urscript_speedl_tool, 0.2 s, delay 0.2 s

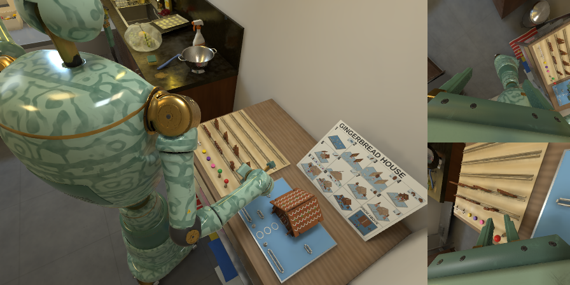R 162 815 508, -8 75 66, 77 47 -44, 24. L -431 422 843, 0 100 0, 96 0 -29, 110. Base. Camera 942, 3 77 64, 100 -3 0

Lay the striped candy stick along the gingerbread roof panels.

speedl(in_tool([0.061, -0.147, 0.113, -0.07, -0.37, -0.57]), a=5) # right
rq_move(200) # right
speedl(in_tool([0.000, 0.000, 0.000, 0.00, 0.00, 0.00]), a=5) # left
rq_move(0) # left
set_base([0.000, 0.000, 0.00])
